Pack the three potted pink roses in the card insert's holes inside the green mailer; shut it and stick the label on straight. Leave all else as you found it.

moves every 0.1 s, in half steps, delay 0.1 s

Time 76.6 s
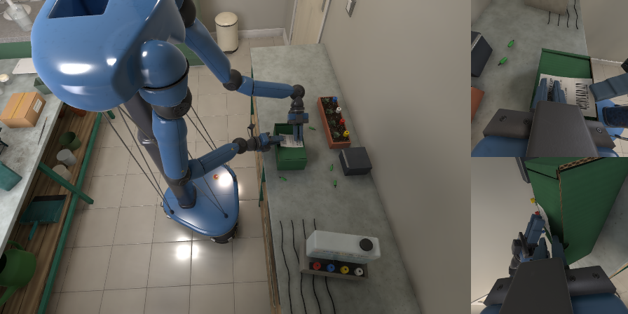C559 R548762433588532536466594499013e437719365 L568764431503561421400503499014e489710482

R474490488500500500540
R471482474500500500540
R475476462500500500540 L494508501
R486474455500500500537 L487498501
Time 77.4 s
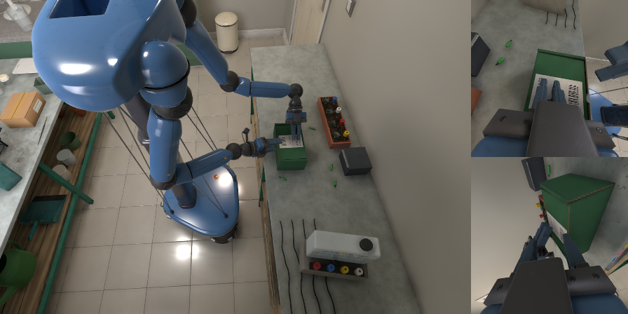C559 R542754420588533536465594499053e423715360 L565762432503561421400503499014e485712483

R501478465 L469502499
R500480464 L471504500
R502480461 L477510499
R503478459 L488518500
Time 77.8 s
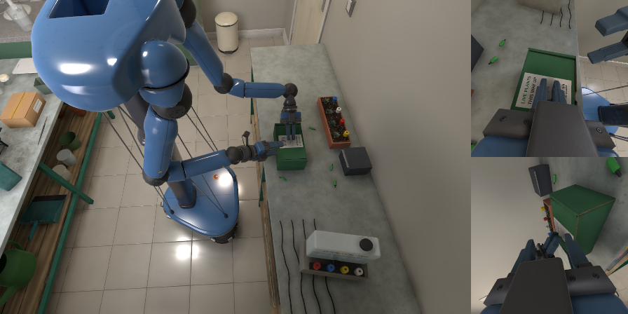C559 R542750412588533535465594499059e417713364 L558762432503562421400503499014e478715483

R501478462 L497522501
R499484476
R500492488 L494502501
L488488500
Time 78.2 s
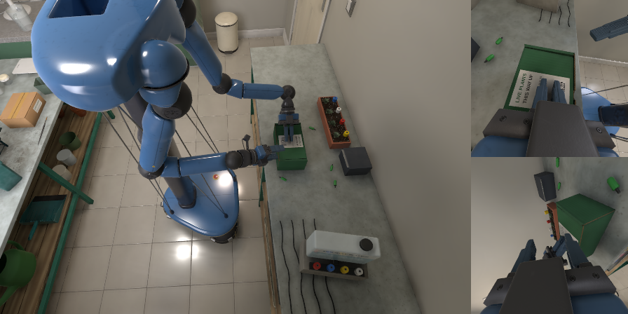C559 R542745404588532536466594499059e413712371 L557765432503561421400503499014e477716483

R501500498 L482478498
L475488498
L472506499
L483520501
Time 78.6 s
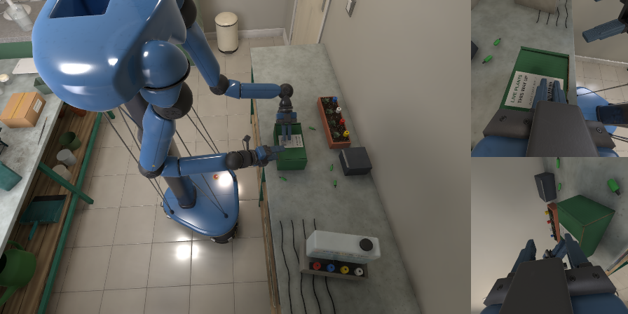C559 R542745404588532536466594499059e412712371 L553762431503561421400503499014e472717483

L494520501
L502512501
hold
hold
